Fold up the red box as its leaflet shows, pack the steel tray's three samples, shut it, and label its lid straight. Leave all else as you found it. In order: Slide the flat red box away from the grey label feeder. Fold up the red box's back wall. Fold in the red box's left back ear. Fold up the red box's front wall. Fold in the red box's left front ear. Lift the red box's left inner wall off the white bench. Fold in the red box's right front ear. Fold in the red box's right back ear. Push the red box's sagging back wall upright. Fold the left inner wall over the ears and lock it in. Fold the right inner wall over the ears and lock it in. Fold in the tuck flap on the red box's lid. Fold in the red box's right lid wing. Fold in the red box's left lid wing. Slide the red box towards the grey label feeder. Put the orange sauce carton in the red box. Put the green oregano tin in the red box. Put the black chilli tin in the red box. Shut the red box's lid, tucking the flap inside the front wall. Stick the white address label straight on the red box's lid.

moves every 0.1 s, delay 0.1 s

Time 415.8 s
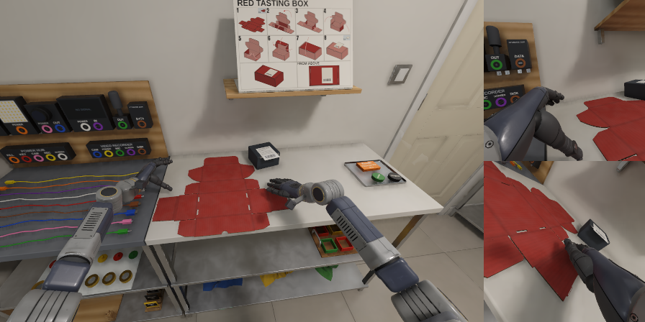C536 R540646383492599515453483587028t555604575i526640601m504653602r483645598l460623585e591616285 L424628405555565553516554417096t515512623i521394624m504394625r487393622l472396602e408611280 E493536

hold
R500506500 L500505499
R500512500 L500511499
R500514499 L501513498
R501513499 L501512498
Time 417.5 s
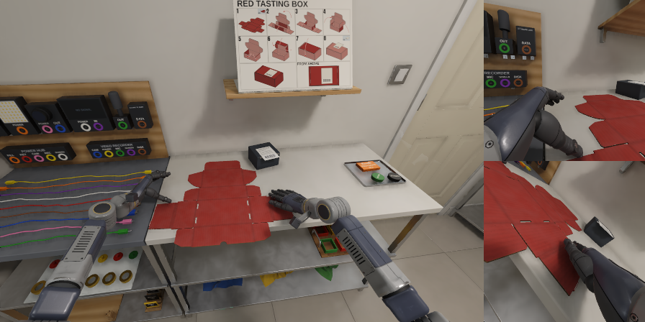C536 R542652369491598516452482586030t555604575i527644595m504654601r483645598l460623585e591624270 L425635390566559546523543413096t516511623i521394624m504394625r487393622l472396602e406620267 E493536

R504500475i500500501m500499501 L502505473496501492500t495506497
R503500475499499499500i499500502m501498502 L501505473497501493500
R503500477i499499503 L501504475497501493500
R502500486i499498502 L501503484
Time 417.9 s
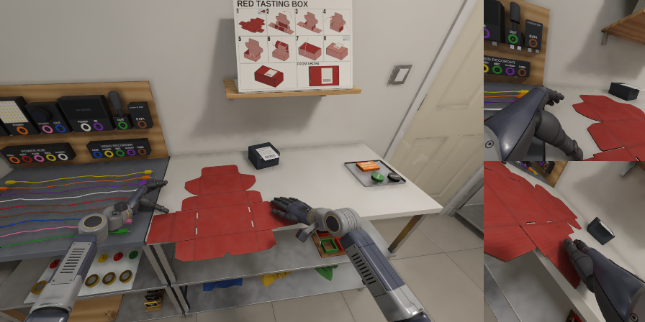C535 R543652358491598515450482585031t555604575i527645595m504654601r483645598l460623585e588628260 L425636379573553543527535410096t515514622i521394624m504394625r487393622l472396602e406624257 E493536

Rm501497503 L501502494500500499500
Ri500499501 L501502498500500500500t496502499
hold
Ri500499502m501497503 Lt496501500
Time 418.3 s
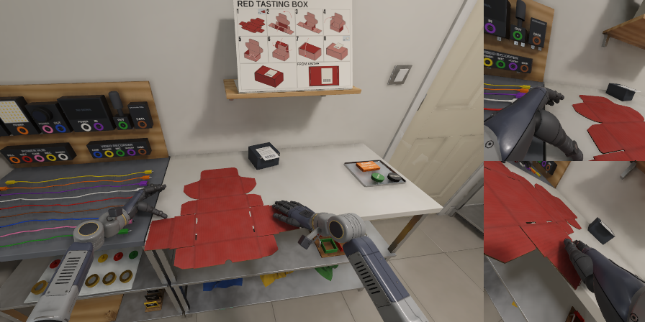C535 R543652358491598515450482585030t555604575i527644596m504654601r483645598l460623585e588628259 L425636377574552542528534410096t515515622i521394624m504394625r487393622l472396602e406625256 E493536

R500498499m501497504 L502500499
R499488502m501496504 L501496501t496500500
R495479503500499500500m500497504 L501490503
R479485497503496502500m500501499 L500486504t499498501
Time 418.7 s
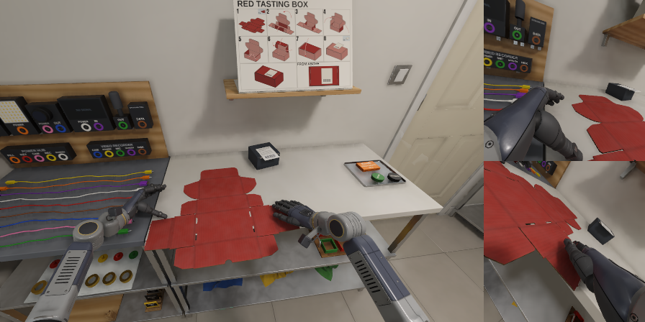C536 R543649358491599515450483585028t555604575i527643598m505650605r483645598l460623585e590627262 L425635378574553542527534410096t512515622i521394624m504394625r487393622l472396602e406624257 E493536

R463499488505493505500i500500499m499503497e489508494 L501487505t503498501
R455506483506491506500 L502492509499501498500t504498501
R454507483506491505500 L504497515497501496500
R453507484506491505500 L507502519496501495500
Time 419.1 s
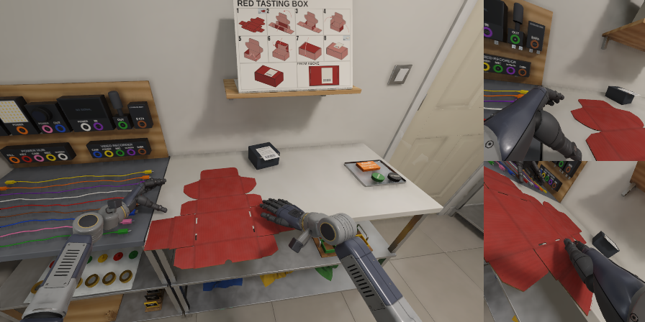C535 R526648353483596520443473577029t555604575i527643597m504653603r483645598l460623585e583632258 L426631382575552541527532409096t514513623i521394624m504394625r487393622l472396602e404621262 E493536

R453508484506491506500e481509489 L508505521496501495500
R454507484506491506500e484507490 L508505522496502495500
R454507484507491505500e485507493 L508504522495502495500
R454508483507491505500 L509505522495501494500
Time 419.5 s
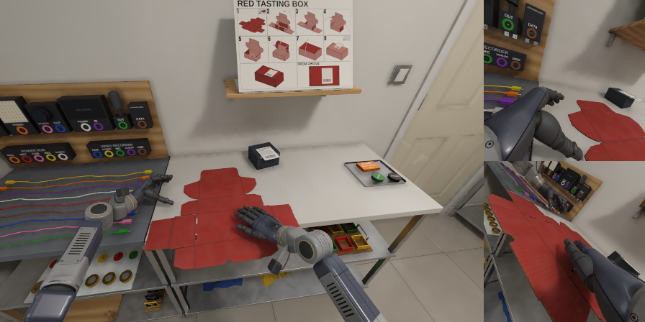C536 R505651347472592526435462566029t555604575i527643597m504653602r483645598l460623585e575635253 L430633391580548535527524407096t515512623i521394624m504394625r487393622l472396602e406615274 E493536

R457507484506492506500 L508505520496501495500
R474503490503495504500 L505502511
R492501496 L502499503
L501499499500499500500
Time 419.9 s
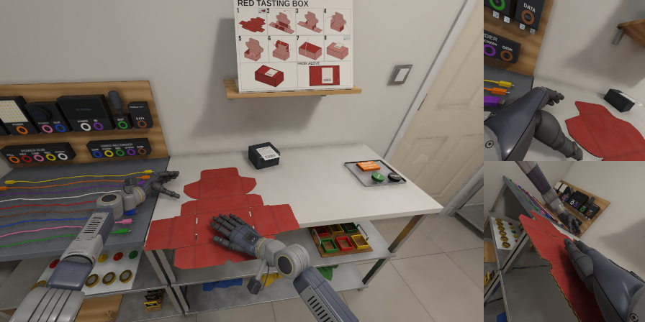C536 R490653342464589529432453556029t555604575i527643597m504653602r483645598l460623585e572636252 L432635398584545532526518405096t515512623i521394624m504394625r487393622l472396602e409611281 E493536

hold
hold
L500500499500500500500
hold
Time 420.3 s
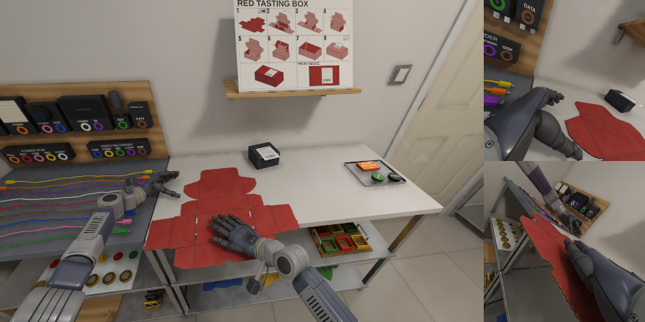C536 R490653342464588529432453556029t555604575i527643597m504653602r483645598l460623585e572636252 L432634398583545532527517405096t515512623i521394624m504394625r487393622l472396602e409611281 E493536

hold
R502499499
hold
hold
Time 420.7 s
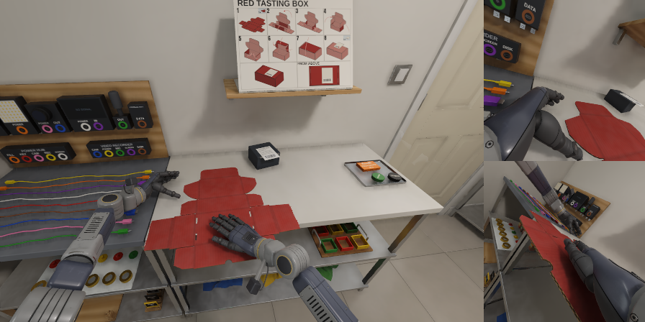C536 R490653342464588529432453556029t555604575i527643597m504653602r483645598l460623585e572636252 L432635398584545532527517405096t515512623i521394624m504394625r487393622l472396602e409611281 E493536

hold
R500511496500499500500
R500521495501499500500
R500517500507499501500
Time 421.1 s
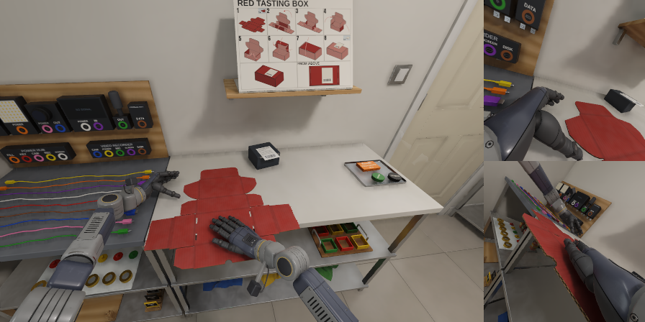C536 R490658341463588529431453556029t555604574i527643597m504653602r483645598l460623585e574636251 L432635398584545532527517405096t515512623i521394624m504394625r487393622l472396602e409611281 E493536

R499508505514499502500t499501500i500499501r500501499
R499506506516500501500r500501499
R500506507516500501500 L500499499
R500507507516500502500t501500500i500499502r500499501
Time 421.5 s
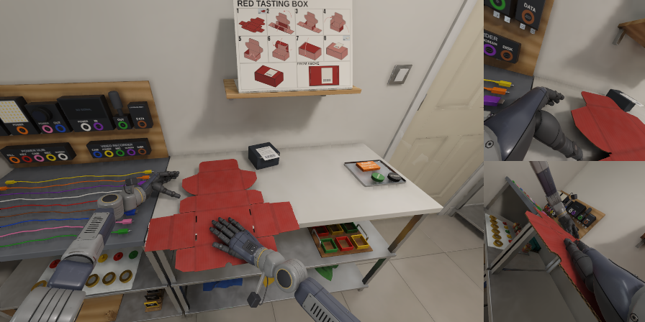C535 R489660345460578548433439543029t555604574i527643596m504654601r482647596l460623585e583632256 L432634398584545532527517405096t515512623i521394624m504394625r487393622l472396602e409611281 E493536

R500506507515500502500 L503500499
R501504505510500500500t502499500m501499501 L514503497
R501502502t500500501i500499501r500499501 L524505496500499500500e503508493
Rt500500501m501499502 L528502499
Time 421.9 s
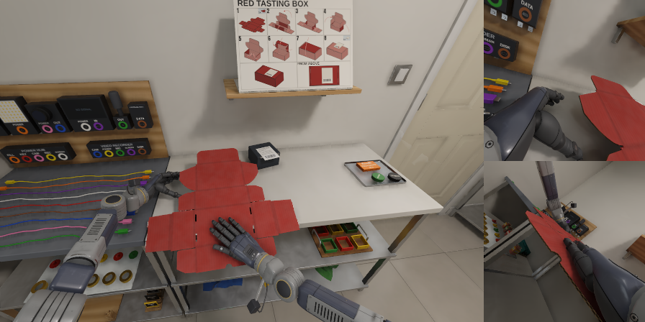C536 R489661347459569560434432533030t556604574i527644596m505654601r483646597l460623585e591625266 L439636398583545533528517406096t515512623i521394624m504394625r487393622l472396602e410614279 E493536

Rt499500501 L529500502
Rm500498502r500499500 L531500504
Rt500499500i500499502m500499501 L530500504500499499500
Rr500499501 L513496502502495494500
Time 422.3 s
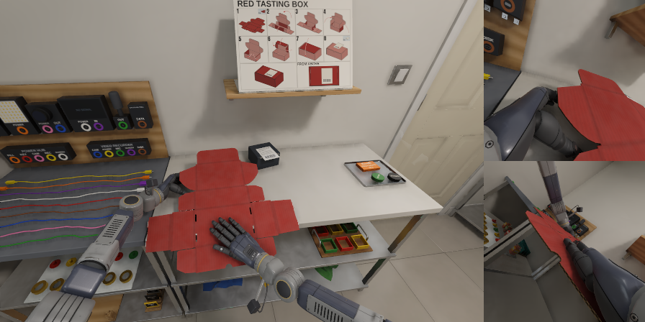C536 R489661347459569560434432533030t556604574i527644596m505654601r483645596l460623585e591625266 L451636400583544533529517406096t515512623i521394624m504394625r487393622l472396602e414615280 E493536

R500502500498500499500t499500500m500498502r500498502 L495491501503490488500
R500501496492501497500t501499501i500499501m499498502 L489489500504488485500
R501500492486501495500t503499501i500498502 L491490500504489485500
R501499492483500494500t502499501i500498502m499497503r499499501 L495495500502493491500
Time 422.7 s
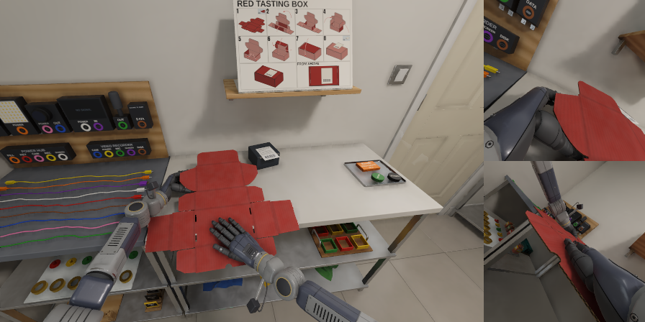C535 R489660345462578550432440542032t557603575i526644596m504655600r482646596l460623585e583632255 L447632401584524550548514413096t514512623i521394624m504394625r487393622l472396602e418622276 E493536

R502499493482500493500t499500500i501499501r500499501e442523468 L498498500501498497500
R503501494482501491500t498501500i501498502r500499501e442516481
R505504494482501490500r500499502e426512484
R505507493482501490500m500496505e404505484 Lt502500500
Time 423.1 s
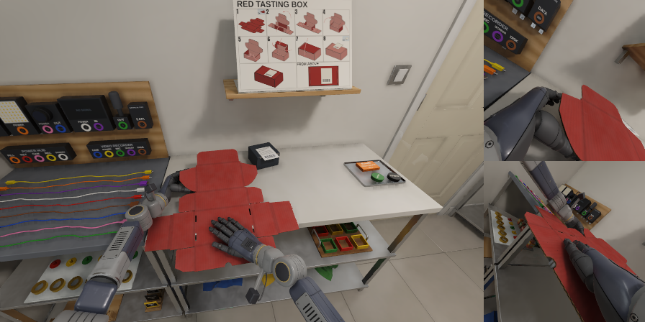C535 R490658342468589534429454553033t556604575i527646594m505657597r482648593l460624584e559639245 L447632401583522550548514414096t513512623i521394624m504394625r487393622l472396602e419623276 E493536

R505508492482501489500i500496505m500494508r500497505l500498502e404496494 Lt503500500
R503510491484500491500t500500499i499495506m499492509r500495506l499497503e431492501 Lt504501500
R503510494489500493500i500494507m499491512r500494508
Ri500494508m499492510r501493508 Lt505501500
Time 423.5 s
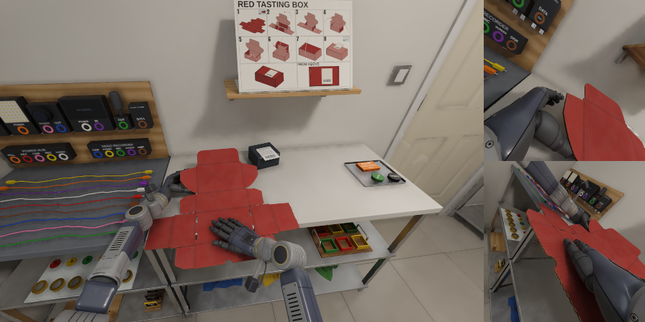C535 R492657341474594522427466559034t556604574i527647592m504658596r482649592l460624584e535638243 L447632401583522550548514414096t513513623i521394624m504394625r487393622l472396602e420623275 E493536

Ri500493508m500491511r501493509l500497503
R502513496i500492509m500488513r501492510l500497504 Lt506500500
Ri500491510m500488513r501491510
Rm500487513r501491510l501498503 L502495499499502499500
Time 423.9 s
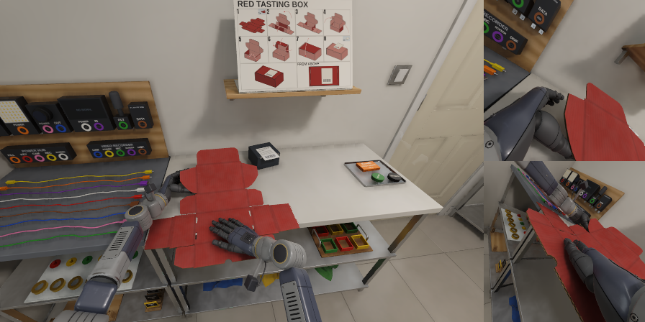C535 R491656341474594522427465559032t556604574i527645595m504656599r482646596l460622586e535638243 L447631401584522550548515414096t515512623i521394624m504394625r487393622l472396602e420623276 E493536

Ri500492509m500490510l501499501 L505485496499510499500t505500500e487489507
Ri500492508m500486513r501493507l501499501 L509476491499518499500e482482511
Rm500490509r501492508 L514477483498521500500t505499500e482483509
Rm500486512l500500499 L519485477496520502500
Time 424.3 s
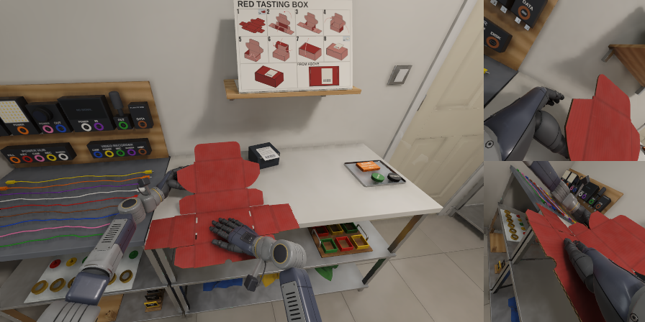C535 R491656341473594523427465559031t556604574i527644596m504655601r482645597l460621587e535638243 L451623396593521530527513405096t516510623i521394624m504394625r487393622l472396602e414617279 E493536

Rm499491507l500501499 L522497474495519507500t505501499
Ri500492509r502492508l500501499 L521508473495515512500t505501500
Rm500491508 L514514472498507515500t503501500
Rm500488511 L507515471502498515500t501501500
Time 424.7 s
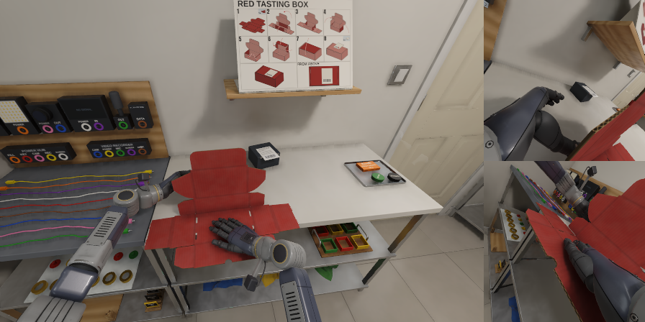C535 R491656341474594522427465559031t556604574i527645595m504655598r482646596l460622586e535638243 L459626384592538508505510401096t522506624i521394624m504394625r487393622l472396602e408615276 E493536

Ri499490510m500490511r502491510 L501511469507491513500e488519458
Rl500500499 L499505471509488510500t497504499
Rm500490512r502490510 L501504480506493505500t495505499
Ri500489511m500489512 L502503494501500500500t495505499
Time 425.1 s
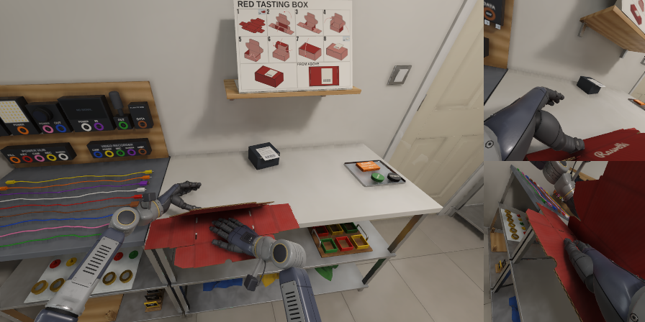C535 R491656341474594522427466559031t556604574i527645595m504655599r482646596l460622585e534638244 L459630373584549525516521404093t522503625i521394624m504394625r487393622l472396602e406623260 E493536

Ri500489511r502490510l500501500 L501499513496505497500t494504499
Ri500489511r502490511l500500501 L500494526494507496500t493504499
Rl500500501 L498492530t493502499
Ri499489512r502489511 L494496528501500499500
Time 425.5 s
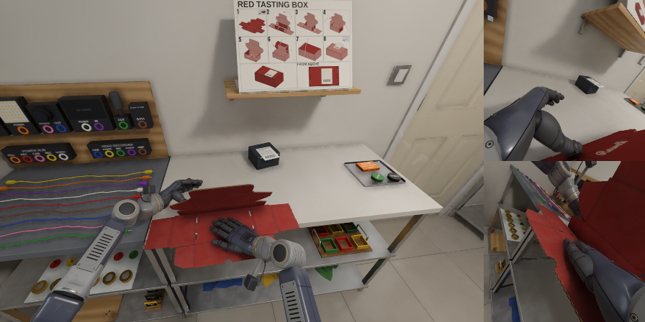C535 R491656341473594522427465559031t556604574i527644595m504655599r482646596l460623586e534638243 L459628381587546516510514402096t516505624i521394624m504394625r487393622l472396602e406617271 E493536

Rm500489512r502490510 L489505524504496498500t497501499
Ri499488512 L487510518505494498500
Ri499489511m500488512r502489511l500500499 L492508509503496499500t500501500
Rm500487513 Lt501503500
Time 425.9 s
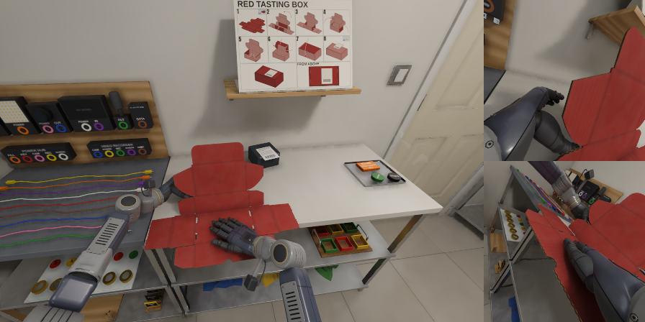C535 R491656341473594522427465559031t556604574i527644596m504655600r482645597l460623586e535638243 L454631390587543523516519403096t513506623i521394624m504394625r487393622l472396602e410617275 E493536

Ri499489511l500500499 Lt502504500
Rm500487513 Lt502504500
Lt502504500
Lt502502500
Rm500487514 L501499500t502502499
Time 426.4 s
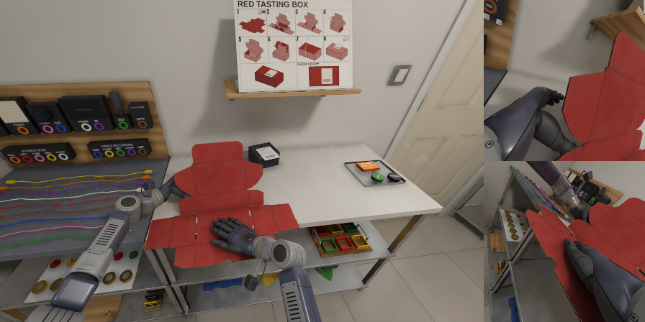C535 R491656341473594522427465559030t556604574i527644597m504654601r482645597l460623585e535638243 L454631390587543523516519403096t515511623i521394624m504394625r487393622l472396602e410617275 E493536

hold
Rm500486514 L502499500t500502499
Lt500502499
Rm500485514 L501500500t500501500
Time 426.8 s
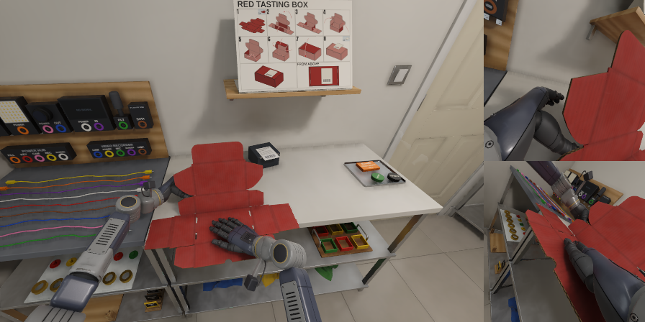C535 R491656341473594523427465559030t556604574i527643597m504654601r482645598l460623585e535638243 L454630390587543523516519403096t515511623i521394624m504394625r487393622l472396602e410617275 E493536

Rm500486513 Lt501500500
Ri500489510 Lt500499500
Rr502490509 L487504495502498499500t500489502i500508501m500508500r500508500l500506503
L462513487505495498500t499491502i500504501m500501500r500506500l500504502e497512479
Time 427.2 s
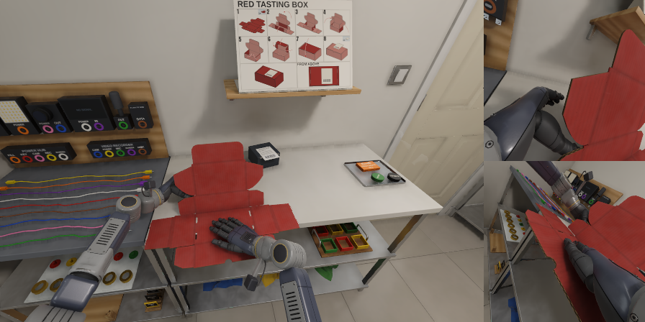C535 R491656341473594523427465559030t556604574i527643597m504654601r482644598l460623585e535638243 L454630389587543523516520403096t516510623i521395624m504394625r487393622l472396602e410618274 E493536

Ri499490509 L460512476505494498500t500481503i500506502m500504501r500507500l500505502
L483499465t500473501i500510503m500506501r500504500l500503501
L510492462501498500500t501467498i499516503m500510500
Ri499489510m500486513 L525493467500498500500m500508500l500501501
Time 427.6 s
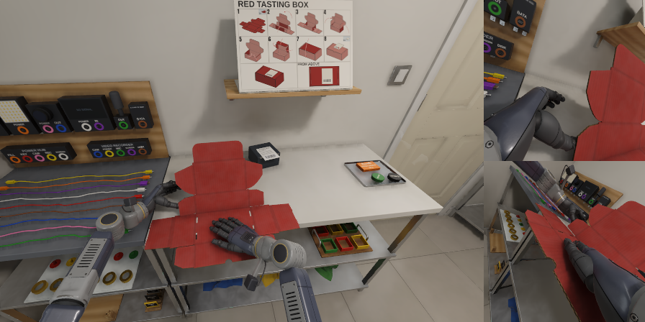C535 R491656341473594523427465559030t556604574i526643597m504654602r482644598l460623585e535638244 L444632376586540533524525406059t515480625i521409628m504403626r488402622l472402605e410627258 E493536

Ri500490509r503490510 L534497480499495500500t501523499i500495497m500502499r500503500l500499500
L537502498499491500500t500537499l500501501e512509488
L534505511500489500500t501542497i501493497l501503501e508503501
Rr503491509 L523508520501489500500t502527495l501502501e505500511
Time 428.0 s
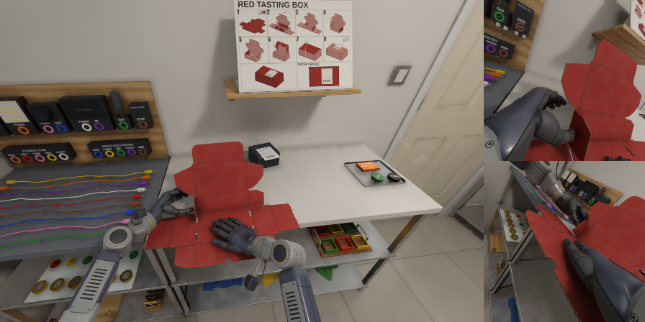C535 R491656341473594523427465559029t556604574i527643597m504654601r482644598l460623585e535638244 L456632373582540540533524409077t514498625i521406626m504406625r488405622l472402606e415631252 E493536

Ri500491510 L510504512500495500500t501514496e500498509
L500497493500505500500t500505499e495499497
L489493483500511500500t499494502
Ri499490510m500485514r502491509 L478493486500511500500t499486504i500502500m500501500
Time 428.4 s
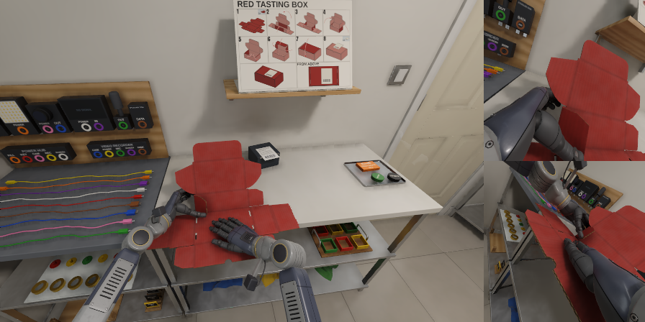C535 R491656341473594523427465559030t556604574i527643597m504654601r483644598l460623585e534638244 L457632373583540540532524408095t515515621i521406625m504405625r488405622l473404607e413630252 E493536

L472494492500509500500t500481505i500504501m500503500
L472494493500506500500t500479503i500507501m500504500
L479495494500504500500t500495500i500498500m500499500
Lm500498500
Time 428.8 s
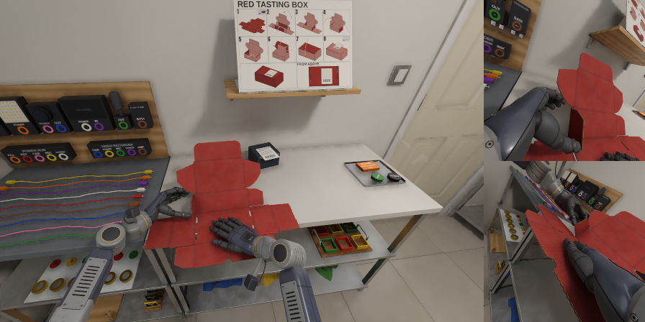C535 R491656341473594523427465559030t556604574i527643597m504654601r483644598l460623585e534638244 L446630369587539531523524406070t515494625i521411626m504408625r488405622l473404607e410628252 E493536

Rr502492509 L499500500t500506499
Ri499490509
Rm500485515
Rr501493508
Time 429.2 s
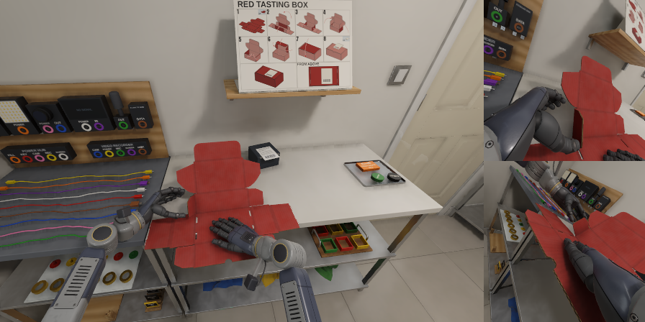C535 R491656341473594523427465559030t556604574i527643597m505654601r483645598l460623585e534638244 L446630369587539531523524406079t515500624i521406625m504406625r488405622l473404607e410628252 E493536

Rm500484515r501492508
Rm500485514 L501501500
Ri499490510
Rm500485514r502493507
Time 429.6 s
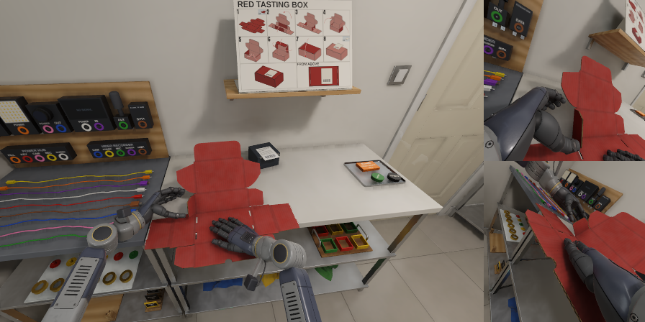C535 R491656341473594523427465559030t556604574i527643597m504654601r482645598l460623585e535638244 L446630369587539531523524406079t515500624i521406625m504406625r488405622l473404607e410628252 E493536

Rm500484514
hold
R504515495i499491509r501492507 Lt500496500i500504500m500504500r500504500l500503501
R504503495m500484515 Lt500488500i500512500m500512500r500512500l500511503
R504489495e464490508 L499499499501501501500t500488500i500512500m500512500r500512500l500510502
R503484497497500497500m500485513e467490506 L493497489503505505500t500489500i500512500m500512500r500512500l500509501
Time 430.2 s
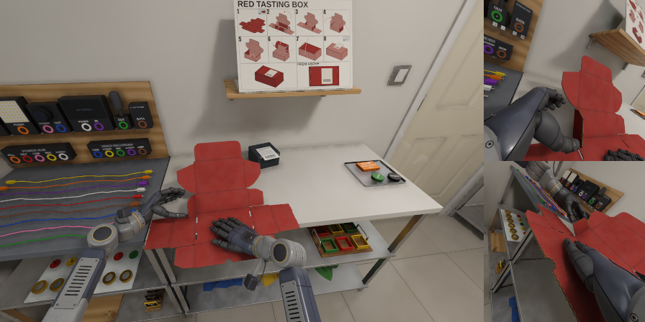C535 R491654340475594521426467559026t556604574i526640601m504650605r483641601l460623585e529636244 L446630369587540531522524406065t515494625i521414625m504413625r488413622l473411609e410628252 E493536

R501483498500500501500i500495505m500488510r501500500e484494503 L487495479506510509500t500491500i500505500m500505500r500505500l500505500
R500489498500500501500i501506494m500493506r499506495 L486494474507513511500t500497500i500505500m500505500r500505500l500505500
Ri501508492m500505496r499507493 L487495474507513511500t500498500r500503500l500504500
R501500499m500512490r499505495 L491495474507512512500t500499500m500501500e489494493
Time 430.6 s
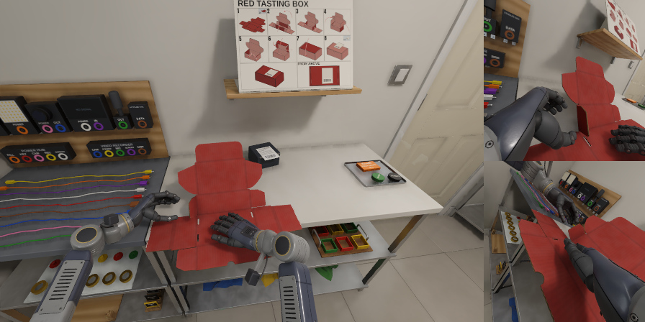C535 R492648340474594521427467559018t556604574i526637604m504636617r483641601l460623585e525635245 L440629359585549521504534406048t515485625i521422625m504422625r488421622l473419609e407627248 E493536

Ri500504495m500513488 L495495473508510513500t500490499i500506500m500503500
Rm500510491r500501499 L501495471509508513500t500498500i500502500m500501500
Rt499500501m500506493 L506494471509507514500i500499500
L509494471510507514500i500497500
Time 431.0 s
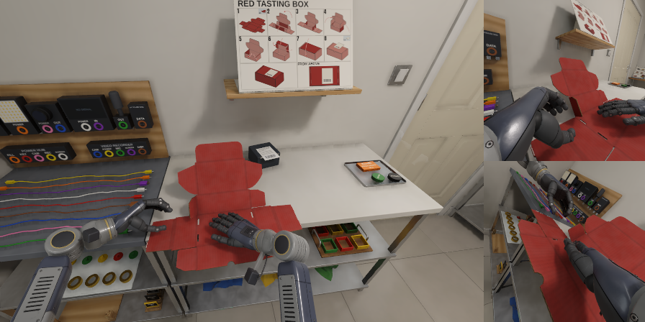C535 R492648340474595520427467559029t556604574i527643597m504652604r483644598l460623585e525635245 L439627346574565518481545413041t515481624i521426625m504424625r488423622l473421609e406628242 E493536

L508495473510507513500e505504484
L505497483505504508500
hold
L501500500500501500500
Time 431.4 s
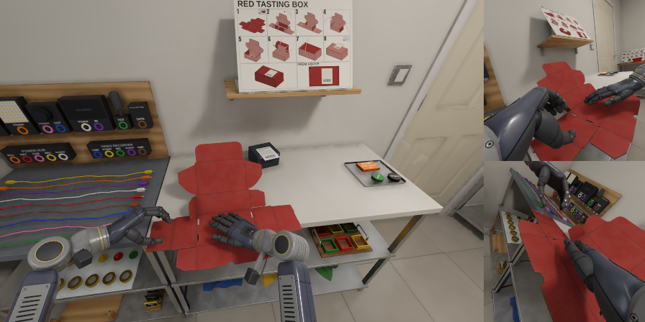C535 R492648340474595520427467559029t555604575i527643597m504653602r483644598l460623585e524635245 L440626338567572520470550419043t515482625i521424625m504424625r488423622l473421609e408629237 E493536

hold
L501499499
hold
R501500499501499500500
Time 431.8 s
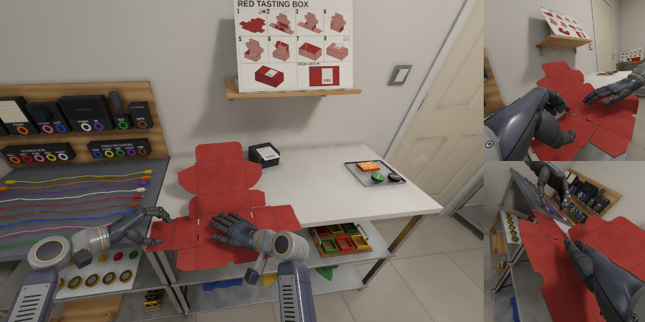C535 R492649340475595520427467559029t555604575i527643597m504653602r483644598l460623585e525635245 L440626338567572519470550419043t515482625i521424625m504424625r488423622l473421609e408629237 E493536

R502501499504498500500
R504502500507498499500
R505501502510497498500e524507495
R506500503513495497500e532508497
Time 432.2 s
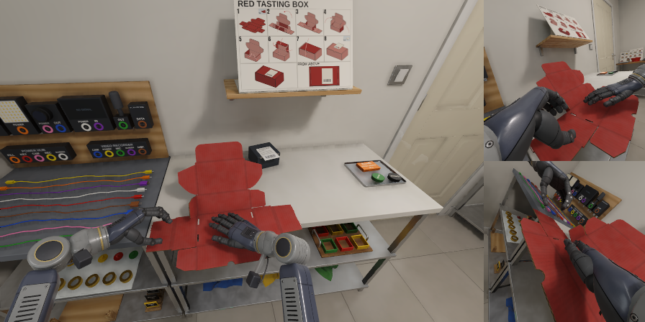C535 R493649341475593529424463553029t555604575i527643596m504653602r483644598l460623585e531637243 L440626338567572519470550419043t515482625i521424625m504424625r488423622l473421609e408629237 E493536

R508498505515494497500e538508498
R508493507517494497500e543506501
R508488509519494497500
R508482511521494497500e547500508
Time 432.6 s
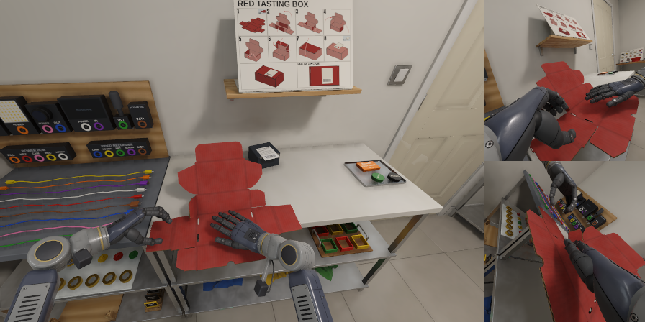C535 R495647344476585546418457538029t555604575i527643596m504653602r483644598l460623585e549640243 L440626338567572519470550419043t515482625i521424625m504424625r488423622l473421609e407629237 E493536

R506477513521495498500e549497514
R504473513520495499500e544495518
R502472512518495500500e537493519
R500472510516496500500e531491519
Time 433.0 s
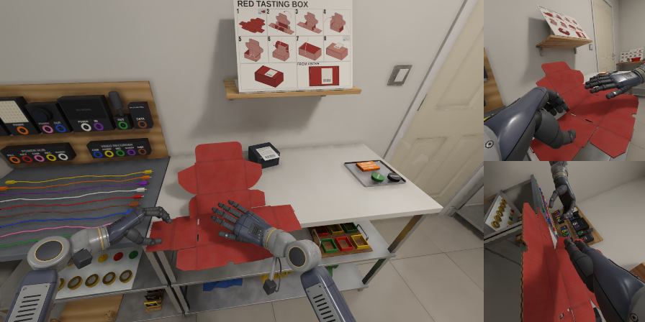C535 R497634352473566570414450514029t555604575i527643596m504653602r483644598l460623585e568637250 L440626338567572519470550419043t515482625i521424625m504424625r488423622l473421609e407629237 E493536

R499474508513497500500e525491518
R499480506510498501500e517493514
R499488503507499501500
R500495501
